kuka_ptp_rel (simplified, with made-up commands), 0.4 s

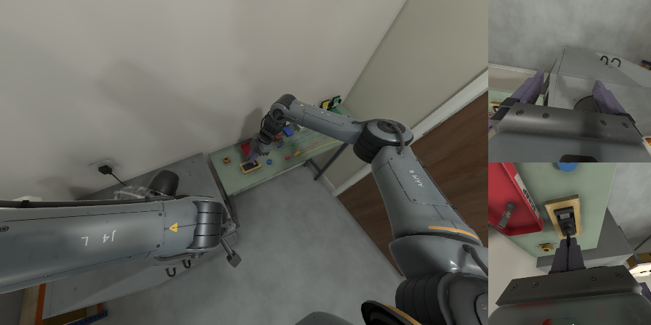R joints 79 43 -90 72 -67 20 30, 574 -236 74, -1 47 -88, -100 0 0, 6. L joints 126 -1 -127 123 -41 13 -152, 321 5 136, 0 0 -100, 0 100 0, 94. Torso joints 491. Camera 221 -30 711, 47 -23 -85, -44 -90 0

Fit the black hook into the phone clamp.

R: PTP_REL {A1 -0.60, A2 -0.36, A3 -0.20, A4 -0.74, A5 0.57, A6 -0.06, A7 -0.47}
R: GRIP(6.5)
